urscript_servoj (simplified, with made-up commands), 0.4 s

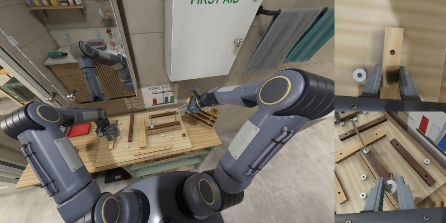R joints -2 18 -20 109 45 46 70, 482 -195 222, 36 61 -71, 86 -50 0, 19. L joints 11 49 -2 88 -26 55 7, 474 290 28, -21 0 -98, 0 100 0, 25. Torso joints 512. Base. Camera 49 -16 743, 63 -13 -76, -20 -98 0
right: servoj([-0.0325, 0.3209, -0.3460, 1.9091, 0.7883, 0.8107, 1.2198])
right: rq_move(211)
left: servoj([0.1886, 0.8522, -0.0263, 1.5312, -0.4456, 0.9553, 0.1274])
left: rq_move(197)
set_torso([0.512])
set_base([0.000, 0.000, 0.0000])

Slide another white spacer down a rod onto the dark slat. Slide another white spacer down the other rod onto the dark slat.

right: servoj([-0.0507, 0.3371, -0.3366, 1.8985, 0.7949, 0.7936, 1.2385])
right: rq_move(230)
left: rq_move(216)
